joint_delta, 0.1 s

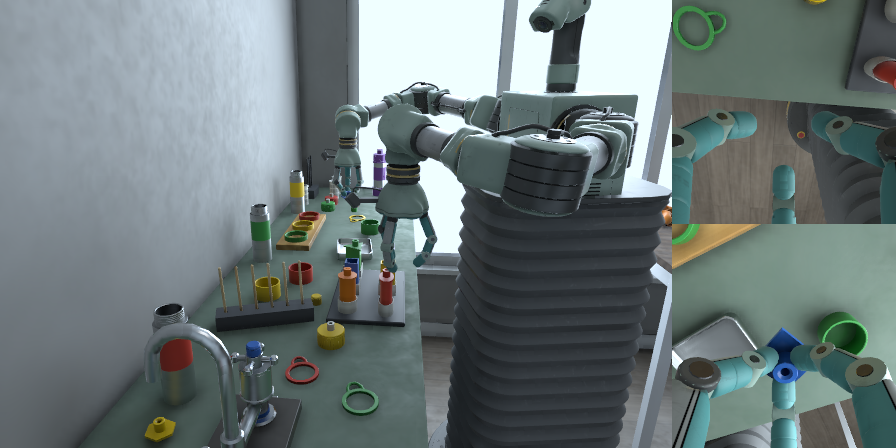R joints 110 66 -121 93 -110 92 -30, 473 -460 165, 1 0 -100, -89 -45 0, 12, tips 0 -13 146, 13 7 146, -13 7 146. L joints 91 54 -84 121 -126 117 -37, 419 249 211, 0 0 -100, 42 -91 0, 46, tips 0 31 146, 27 -16 146, -27 -16 146. Torso joints 411. Base. Camera 566 1055 546, -3 -95 -31, -100 4 -2

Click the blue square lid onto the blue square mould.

R485449520568501492525488t500506497i491495495m508496495 L500500500500500500500499t500499500i500500500m500500500 B500500500
